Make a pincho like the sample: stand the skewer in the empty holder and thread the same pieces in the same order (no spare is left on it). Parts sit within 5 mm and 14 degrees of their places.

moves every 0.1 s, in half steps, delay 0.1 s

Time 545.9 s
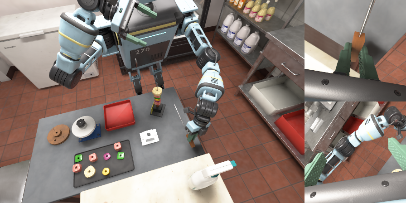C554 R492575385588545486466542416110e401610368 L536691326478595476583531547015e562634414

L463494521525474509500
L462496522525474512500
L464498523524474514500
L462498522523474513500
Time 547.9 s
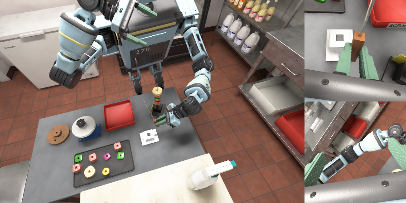C554 R492575385588545486466542416110e401610368 L491685347420559491491503600015e566658424

L463492513499478527500e503558539
L468494512499482522500
L483496506499490513500
L495500502
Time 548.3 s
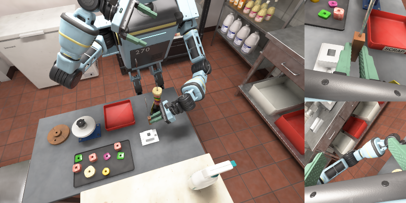C554 R492575385588545486466542416110e401610368 L484683350413544479476500597015e566667431

hold
L500502500500500500500
L499502497
L499506486
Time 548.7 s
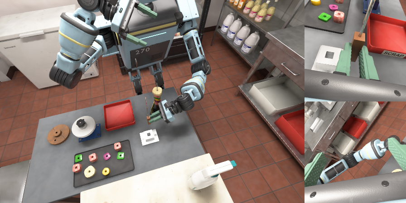C554 R492575385588545486466542416110e401610368 L483683350412543478476500597015e566667431

L498510471
L497516457
L495518447
L496516454499498497500
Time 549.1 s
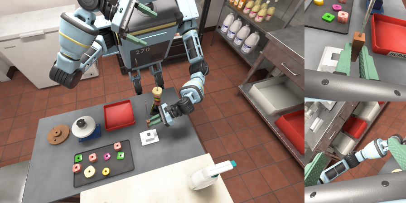C554 R492575385588545486466542416110e401610368 L483686343412543478476500597015e558664425

L497514469
L500512484
L500510496
L501512498
